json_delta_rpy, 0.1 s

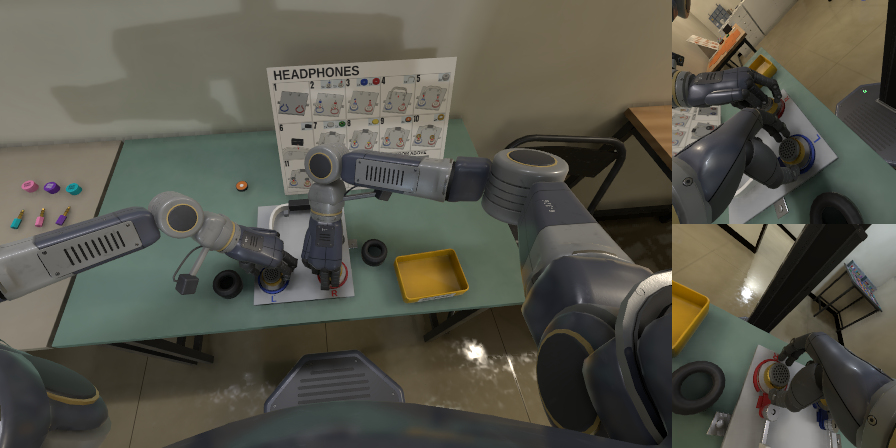R 341 -18 847, 0 0 -100, -98 18 0, 46, tips 15 16 124, 24 78 126, 6 77 125, -10 41 63, -22 40 57. L 343 114 848, 0 1 -100, 11 99 1, 46, tips 15 -16 124, 24 -77 125, 6 -77 126, -10 -41 60, -22 -40 54. Base. Head -5 60. Camera 100 -5 1455, 50 -5 -87, -9 -100 0

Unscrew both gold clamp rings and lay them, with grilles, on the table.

{"right": {"rotation": {"roll": 0.0, "pitch": 0.0, "yaw": -11.5}, "ring": {"ring_x": 0.1, "ring_y": -0.3, "ring_z": 1.4}}, "left": {"rotation": {"roll": 0.2, "pitch": -0.1, "yaw": -11.7}}}
